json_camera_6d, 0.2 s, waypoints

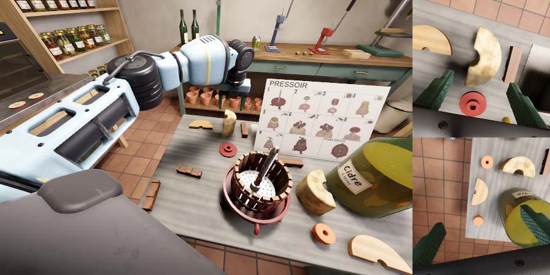R 402 55 129, 0 71 71, -17 -70 70, 110. L 106 -133 596, 2 59 81, 99 10 -10, 79. Base. Head 30 45. Camera 482, 0 -71 -71
{"right": {"position": [0.402, 0.055, 0.129], "rotation": [-0.985, 0.119, -0.121, -0.170, -0.698, 0.696], "gripper": 0.110}, "left": {"position": [0.106, -0.133, 0.596], "rotation": [0.137, -0.805, 0.578, 0.990, 0.097, -0.099], "gripper": 0.079}, "base": [0.000, 0.000, 0.000], "head": [0.525, 0.786]}

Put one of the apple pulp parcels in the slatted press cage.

{"right": {"position": [0.402, 0.055, 0.129], "rotation": [-0.985, 0.119, -0.121, -0.170, -0.698, 0.696], "gripper": 0.110}, "left": {"position": [0.109, -0.125, 0.609], "rotation": [0.176, -0.808, 0.563, 0.984, 0.126, -0.127], "gripper": 0.079}, "base": [0.000, 0.000, 0.000], "head": [0.526, 0.785]}
